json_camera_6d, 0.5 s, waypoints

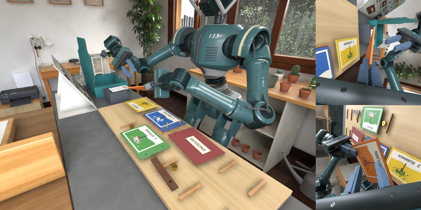R -127 -156 821, 55 79 -27, -63 60 50, 30. L -39 -83 753, -54 2 84, -2 -100 1, 3. Base. Camera 423, -1 -90 -43
{"right": {"position": [-0.127, -0.156, 0.821], "rotation": [-0.555, 0.102, -0.826, -0.628, 0.600, 0.496], "gripper": 0.030}, "left": {"position": [-0.039, -0.083, 0.753], "rotation": [-0.839, 0.013, -0.544, -0.024, -1.000, 0.014], "gripper": 0.003}, "base": [0.000, 0.000, 0.000]}

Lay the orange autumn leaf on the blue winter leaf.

{"right": {"position": [-0.070, -0.192, 0.874], "rotation": [-0.120, 0.024, -0.992, -0.684, 0.722, 0.100], "gripper": 0.030}, "left": {"position": [0.019, -0.110, 0.763], "rotation": [-0.921, -0.350, -0.169, 0.332, -0.934, 0.130], "gripper": 0.000}, "base": [0.000, 0.000, 0.000]}
